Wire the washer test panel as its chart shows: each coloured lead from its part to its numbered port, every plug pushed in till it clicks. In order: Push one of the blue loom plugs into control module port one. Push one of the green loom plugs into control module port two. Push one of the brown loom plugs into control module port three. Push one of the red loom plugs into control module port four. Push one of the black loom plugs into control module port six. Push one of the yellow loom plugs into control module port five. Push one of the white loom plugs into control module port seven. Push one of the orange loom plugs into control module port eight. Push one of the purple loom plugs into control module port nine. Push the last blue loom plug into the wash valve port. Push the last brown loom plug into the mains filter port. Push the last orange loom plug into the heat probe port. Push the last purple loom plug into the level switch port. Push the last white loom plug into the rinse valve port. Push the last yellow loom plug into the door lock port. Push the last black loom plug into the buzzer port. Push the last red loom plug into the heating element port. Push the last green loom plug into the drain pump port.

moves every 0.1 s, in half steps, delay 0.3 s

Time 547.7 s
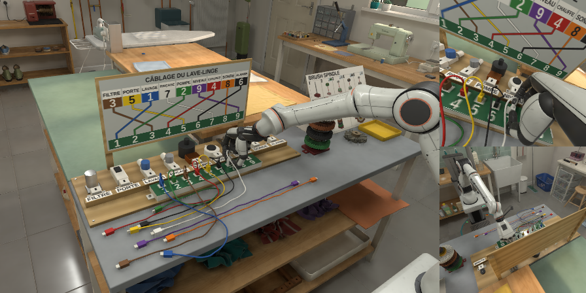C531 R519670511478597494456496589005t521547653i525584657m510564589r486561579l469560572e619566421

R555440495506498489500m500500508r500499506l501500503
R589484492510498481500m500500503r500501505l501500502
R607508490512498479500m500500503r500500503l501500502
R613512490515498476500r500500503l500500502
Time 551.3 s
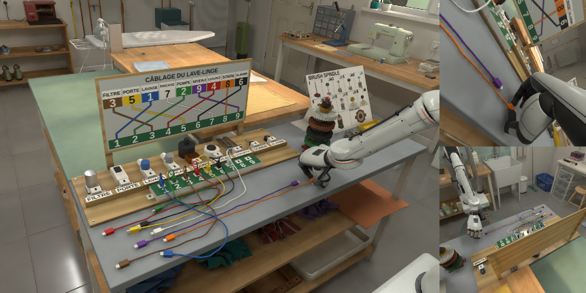C531 R602681504532590528446493584002t524548654i526581656m509562601r486557590l470556581e645549402

R508486486500496500500t501502499i500498499m500500496r500501496l500501497
R515478473500492500500m500501497l500501497
R525486454500490500500r499502498
R529502444501488499500t500503499i501497499
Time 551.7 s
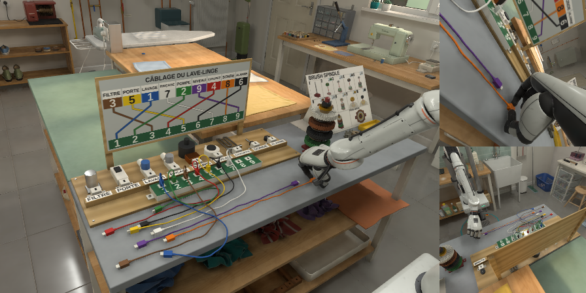C531 R602681504532590528446493584001t524549654i526581657m509562596r486557586l470557577e646549402

R521514462503492494500
R507518487508498489500t500504499i501496498m500500499r500501499
R497518497517502477500t500505499i500495498m500501498r500501498l500500499
R496512496524504467500t501505498i501494497m500501497r500501497l500501498
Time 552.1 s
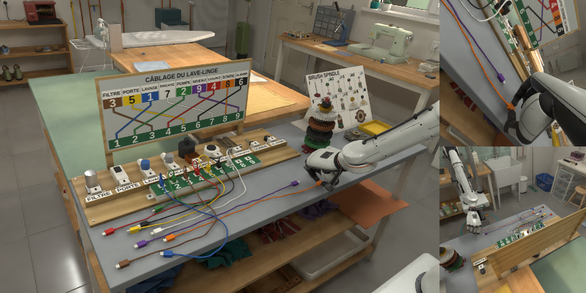C531 R606678495530590532439492579003t525548654i526582657m509563593r486559583l470558575e652546393

R494508494528504463500t501504499i500495498
R496510496528504463500t502505498r500501498
R496510496529504461500i501494498m500500499
R496512496529504461500i501494497
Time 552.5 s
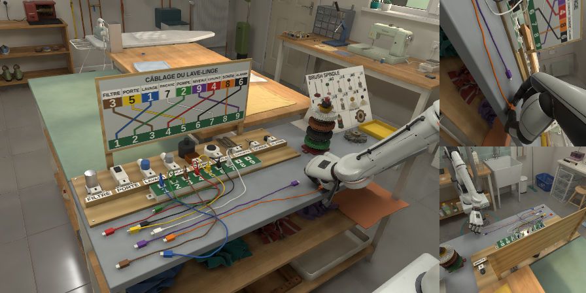C531 R607681494541582540438493578002t524549654i526581657m509564591r486560581l469559574e646547396

R499514496529504461500
R499514496531504460500
R500514497529504461500t502505499
R500514497528504463500
